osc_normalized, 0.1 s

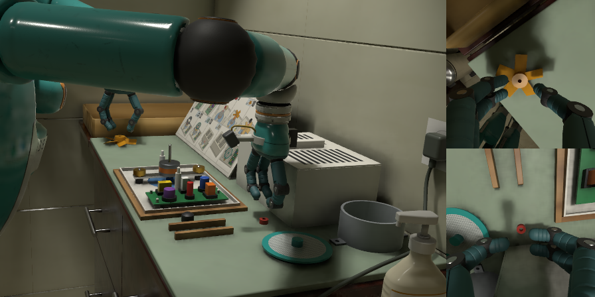R 513 -208 50, 0 0 -100, 6 100 0, 25, tips 0 -23 129, 12 18 130, -12 19 130. L 363 385 63, 0 0 -100, 82 -57 0, 37, tips 0 28 146, 12 -26 146, -12 -26 147. Base. Camera 128 -963 362, 36 90 -25, 93 -35 6

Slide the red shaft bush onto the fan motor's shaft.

[-0.006, -0.001, -0.038, 0.000, 0.000, 0.000, 0.65, 0.000, 0.009, 0.005, 0.000, 0.015, 0.004, 0.000, 0.010, 0.005, 0.000, 0.000, 0.000, 0.000, 0.000, 0.000, 0.42, 0.000, 0.000, 0.000, 0.000, 0.000, 0.000, 0.000, 0.000, 0.000, 0.000, 0.000, 0.000]
